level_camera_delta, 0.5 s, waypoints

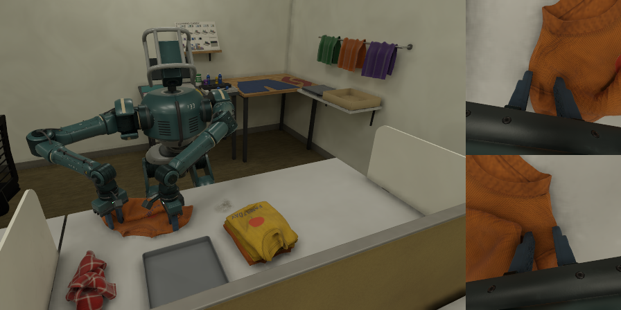R -432 692 802, -1 100 0, -56 0 -83, 27. L -218 692 793, 1 100 1, -49 0 87, 32. Base. Camera 706, 0 46 89, 100 0 0

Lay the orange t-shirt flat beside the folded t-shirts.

R501503501500500500495 L499503502500500500485 B500500500
